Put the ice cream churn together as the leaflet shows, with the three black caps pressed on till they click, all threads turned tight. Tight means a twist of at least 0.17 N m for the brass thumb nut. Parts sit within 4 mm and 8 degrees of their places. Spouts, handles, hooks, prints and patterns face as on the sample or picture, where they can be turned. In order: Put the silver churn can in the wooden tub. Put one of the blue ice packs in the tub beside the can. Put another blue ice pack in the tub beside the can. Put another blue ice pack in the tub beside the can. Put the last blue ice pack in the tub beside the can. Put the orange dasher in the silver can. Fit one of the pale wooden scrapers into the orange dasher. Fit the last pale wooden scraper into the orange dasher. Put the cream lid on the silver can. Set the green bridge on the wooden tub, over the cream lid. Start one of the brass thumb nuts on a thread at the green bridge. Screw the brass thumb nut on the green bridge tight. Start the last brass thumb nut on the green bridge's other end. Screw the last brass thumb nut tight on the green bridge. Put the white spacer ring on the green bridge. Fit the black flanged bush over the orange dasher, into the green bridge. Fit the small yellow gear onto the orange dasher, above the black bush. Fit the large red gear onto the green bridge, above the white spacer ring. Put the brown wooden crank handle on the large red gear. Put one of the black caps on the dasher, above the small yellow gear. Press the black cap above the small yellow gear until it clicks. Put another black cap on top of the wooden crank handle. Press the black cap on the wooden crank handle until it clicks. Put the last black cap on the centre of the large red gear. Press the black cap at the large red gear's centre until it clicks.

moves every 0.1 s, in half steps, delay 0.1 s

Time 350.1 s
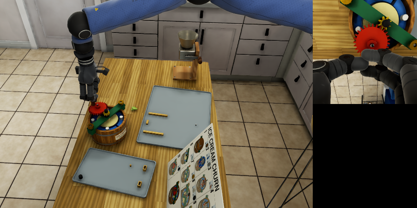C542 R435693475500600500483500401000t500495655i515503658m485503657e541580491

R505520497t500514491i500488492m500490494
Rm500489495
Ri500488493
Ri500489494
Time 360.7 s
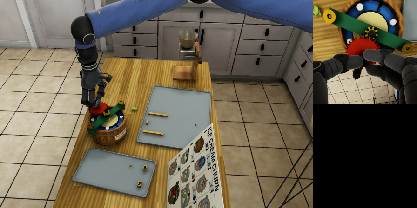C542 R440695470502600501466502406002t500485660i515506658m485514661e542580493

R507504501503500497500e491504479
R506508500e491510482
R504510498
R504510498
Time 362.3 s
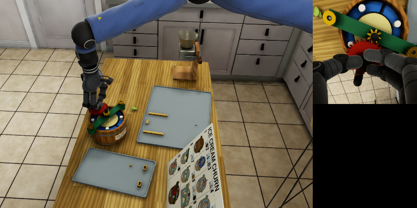C542 R441698470504600503466504406004t500484660i515507658m485514661e541580491

Rt500497500i500507501m500502500
Rt500499499i500506501
Rt500501499i500505501
R504494498i500503501
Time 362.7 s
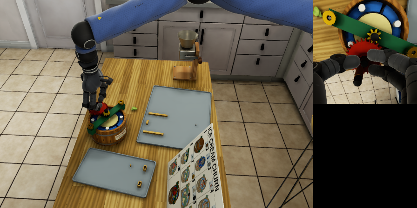C542 R441698470504600503466504406012t500480660i515514659m485517661e541580491

R503492497
R503488497
R503488497
hold
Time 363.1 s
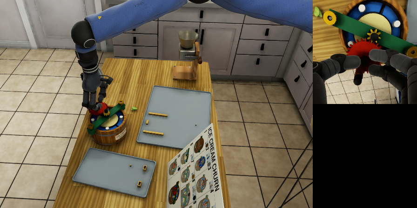C542 R441697470504600503466504406013t500481659i515516660m485517661e541579491

hold
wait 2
Rt500505500i500496501m500495500
Rm500494500
Rt500505500i500495500
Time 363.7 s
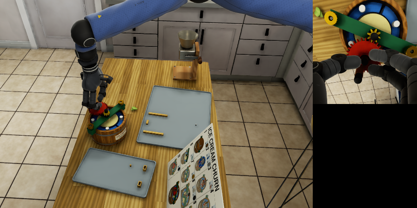C542 R441697470504600503466504406009t500483659i515515660m485515661e541579491

Rt500504500i500494500m500494500
Rt500504500i500494500m500494500
Ri500495500m500499499
Rt500504500
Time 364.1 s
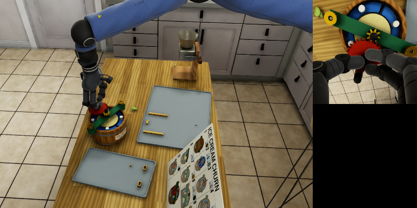C542 R441697470504600503466504406000t500488659i515509661m485511662e541579491

Rt500505496i500495497m500493496
Rt500507495i500493496m500490496
Rt500506495m500490496
Rt500506497i500494497m500493497
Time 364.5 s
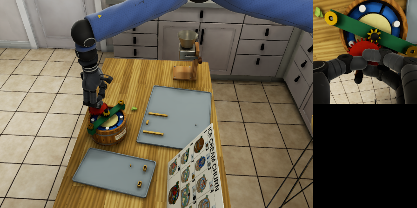C542 R441697470504600503466504406000t500493656i515504659m485505658e541579491

R503502497t500506497
R503506497t500507496i500494497m500494497
R503510497t500506497i500495498m500495498
R504514498t500507496i500495497m500495498
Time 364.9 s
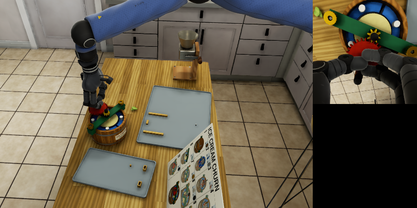C542 R441697470504600503466504406000t500493656i515504658m485504657e541579491

R504520498t500508496i500494496m500494498
R504524498i500493496
R504528498t500508496m500493498
R503532500
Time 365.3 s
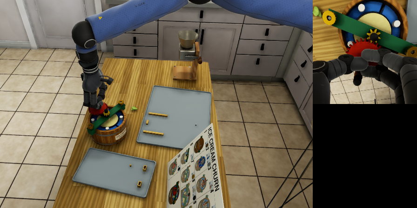C542 R441698470503600503466504406000t500494654i515503658m485503656e541580491

R504536498t500509496i500493496
R504538498
hold
hold
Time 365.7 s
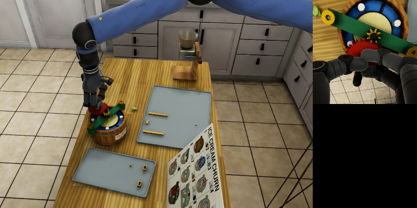C542 R441699470503600503466504406000t500494653i515503657m485504654e541581490

R504522501i500493496m500492499
R506506500t500501500i500501499m500500502
R506496500t500486505i500515503m500515505
R506486500t500477506i500526503m500523505
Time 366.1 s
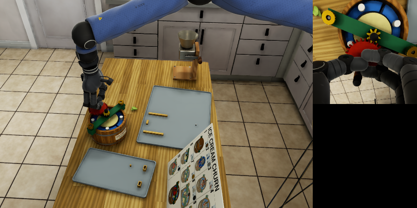C542 R441698470503600503466504406000t500494654i515504657m485503655e541581490

R504470498t500477506m500523505
R505454497t500480504i500517501m500521502
R507432495t500491502m500510501
R504422495m500505500e502464488
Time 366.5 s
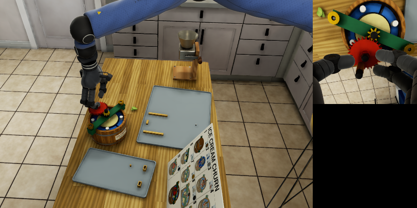C542 R441692470504600503466504406037t500469660i515529660m485528660e542577492

R503432497t500500499e499468483
R503456497t500501498e495474478
R501476498e494482476
R501488498e494488479
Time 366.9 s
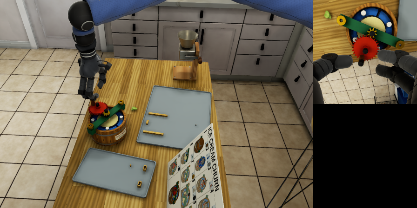C542 R442680470504600503466504406041t500467659i515531660m485531660e543568491

R503494497
hold
hold
hold
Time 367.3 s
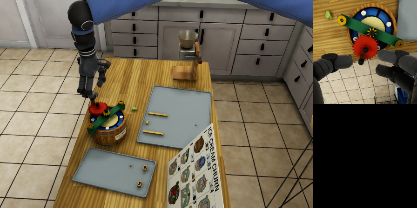C542 R441679470504600503466504406041t500467658i515531660m485531660e543565490

hold
hold
hold
hold
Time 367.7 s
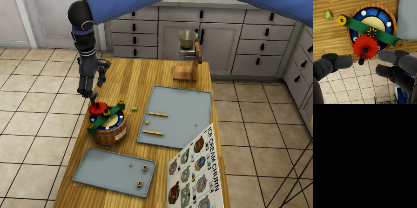C542 R441679470504600503466504406041t500467658i515531660m485531660e543565490

hold
hold
hold
hold
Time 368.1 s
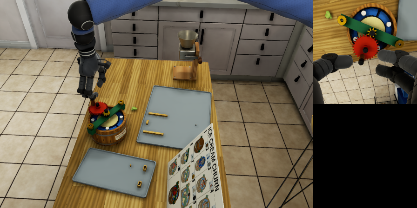C542 R441679470504600503466504406041t500467658i515531660m485531660e543565490

done
